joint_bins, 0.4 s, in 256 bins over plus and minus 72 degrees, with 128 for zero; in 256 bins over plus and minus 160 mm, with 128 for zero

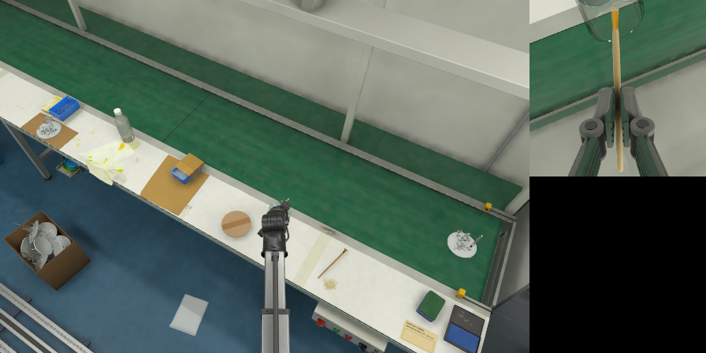R joints -32 94 167 155 -13 -47 46, 875 464 179, 71 24 -67, 2 94 35, 5. Torso joints 541. Base. Camera 162 116 1454, 50 30 -81, 53 -85 1

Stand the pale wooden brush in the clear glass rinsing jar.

128 123 128 128 127 132 130 0 128 128 128 128
